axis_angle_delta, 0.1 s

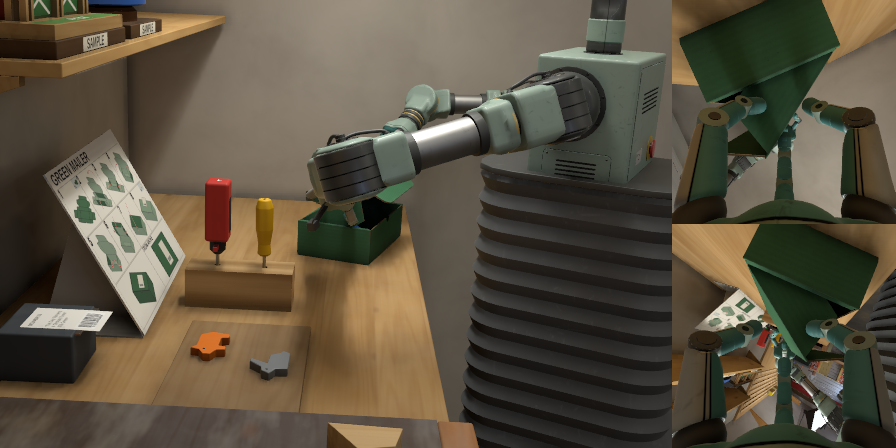R 543 -181 1016, 10 83 -55, -99 13 1, 56, tips 0 -36 146, 31 19 146, -30 18 147. L 506 70 989, 35 -81 -47, 91 42 -5, 48, tips 0 32 146, 28 -16 146, -29 -16 147. Base. Camera -312 1636 1438, 45 -85 -27, -88 -48 5

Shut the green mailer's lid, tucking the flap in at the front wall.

right position: -1.0 0.1 1.9; rotation: -0.94 -0.18 0.28 8.4; gripper: 6.4; thumb: 0.0 -0.4 0.0; index: 0.3 0.1 0.0; middle: -0.4 0.2 0.0
left position: 0.0 0.0 0.0; gripper: 4.7; thumb: 0.0 0.0 0.0; index: -0.1 0.1 0.0; middle: 0.2 0.0 0.0
base: 0.0 0.0 0.0
